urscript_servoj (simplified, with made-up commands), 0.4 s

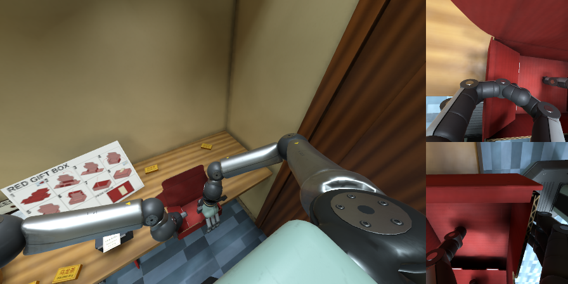R joints 62 47 -98 109 -58 -23 -39, 400 -169 797, 3 17 -99, -100 -4 -4, 97, tips 0 -60 145, 23 54 147, 0 54 147, -23 54 147. L joints 76 10 -115 105 -56 -44 -91, 444 -37 834, 40 -16 -90, -1 -99 17, 34, tips 0 27 144, 23 22 97, 0 -25 148, -23 -26 149. Torso joints 815. Base. Camera 123 -44 1550, 65 -39 -66, -52 -86 0
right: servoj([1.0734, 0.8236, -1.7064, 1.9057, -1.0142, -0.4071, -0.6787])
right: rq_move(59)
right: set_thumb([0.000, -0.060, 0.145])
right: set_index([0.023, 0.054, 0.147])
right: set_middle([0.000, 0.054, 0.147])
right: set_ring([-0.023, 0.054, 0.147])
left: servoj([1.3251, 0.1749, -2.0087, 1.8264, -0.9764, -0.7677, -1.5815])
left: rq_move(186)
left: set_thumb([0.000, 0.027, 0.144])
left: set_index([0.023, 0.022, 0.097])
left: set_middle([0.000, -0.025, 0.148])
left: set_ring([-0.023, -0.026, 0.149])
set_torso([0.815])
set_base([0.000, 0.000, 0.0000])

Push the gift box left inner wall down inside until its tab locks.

right: servoj([1.0712, 0.7938, -1.7098, 1.8417, -1.0399, -0.3423, -0.6882])
right: rq_move(89)
right: set_thumb([0.000, -0.056, 0.147])
right: set_middle([0.000, 0.055, 0.147])
right: set_ring([-0.023, 0.055, 0.147])
left: servoj([1.3236, 0.1744, -2.0093, 1.8211, -0.9697, -0.7673, -1.5852])
left: rq_move(222)
left: set_thumb([0.000, 0.009, 0.144])
left: set_index([0.023, 0.021, 0.097])
left: set_middle([0.000, -0.027, 0.146])
left: set_ring([-0.023, -0.035, 0.147])
set_torso([0.814])
set_base([0.000, 0.000, -0.0001])
